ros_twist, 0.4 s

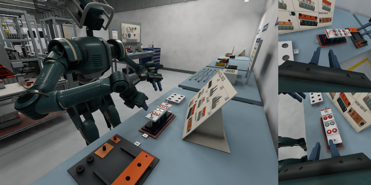R 482 -160 133, 14 65 -75, 98 -20 1, 30. L 460 126 123, 55 -59 -59, -61 -77 19, 28. Base. Camera 714 -645 428, -42 82 -38, 89 46 1

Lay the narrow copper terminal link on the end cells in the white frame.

right_twist: {linear: {x: -0.109, y: -0.193, z: -0.016}, angular: {x: 0.05, y: 0.00, z: -0.07}}
right_gripper: {position: 0.030}
left_twist: {linear: {x: 0.000, y: 0.000, z: 0.000}, angular: {x: 0.00, y: 0.00, z: 0.00}}
left_gripper: {position: 0.028}
cmd_vel: {linear: {x: 0.000, y: 0.000}, angular: {z: 0.000}}
